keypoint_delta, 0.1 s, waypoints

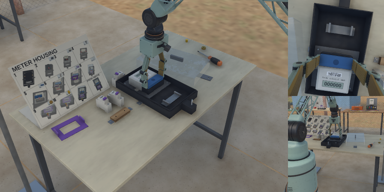R 49 891 1259, 0 100 0, -67 0 -74, 116. Camera 966, 0 62 78, 100 0 0

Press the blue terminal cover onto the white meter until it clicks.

R500507500495500491505500509
